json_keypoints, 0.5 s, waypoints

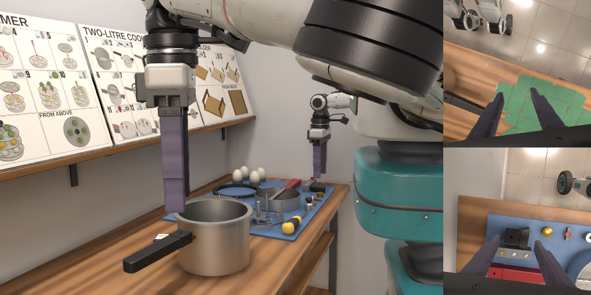R 214 -652 78, 0 0 -100, 23 97 0, 71. L 380 330 269, 0 0 -100, -26 97 0, 55. Base. Camera 194 789 412, 26 -95 -16, -97 -26 -3
{"right": {"points": [214.7, -652.4, 198.2, 203.7, -696.3, 78.2, 224.8, -608.2, 78.2]}, "left": {"points": [379.8, 330.3, 389.5, 370.6, 366.5, 269.4, 390.0, 294.0, 269.5]}, "base": [0.0, 0.0, 0.000]}

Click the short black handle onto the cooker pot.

{"right": {"points": [217.6, -653.5, 145.1, 206.2, -697.7, 25.2, 228.0, -609.2, 25.1]}, "left": {"points": [379.7, 330.3, 389.4, 370.6, 366.5, 269.4, 390.0, 294.0, 269.5]}}
